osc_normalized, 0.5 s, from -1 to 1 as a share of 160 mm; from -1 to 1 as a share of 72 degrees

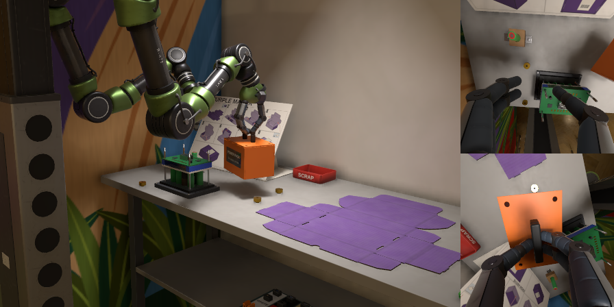R 551 -164 1010, -11 2 -99, -93 34 11, 8, tips 0 -13 145, 12 12 147, -12 13 146. L 514 93 997, 0 -1 -100, 1 -100 1, 49, tips 0 33 146, 12 -33 147, -12 -33 147. Base. Camera -584 -1236 1285, 68 70 -22, 72 -70 1

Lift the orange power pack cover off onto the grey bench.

[0.001, 0.004, -0.250, 0.000, 0.000, 0.000, 1.00, 0.000, 0.000, 0.000, 0.000, 0.000, 0.000, 0.000, 0.000, 0.000, -0.002, 0.000, -0.253, 0.000, 0.000, 0.000, 0.22, 0.000, 0.000, 0.000, 0.000, 0.000, 0.000, 0.000, 0.000, 0.000, 0.000, 0.000, 0.000]
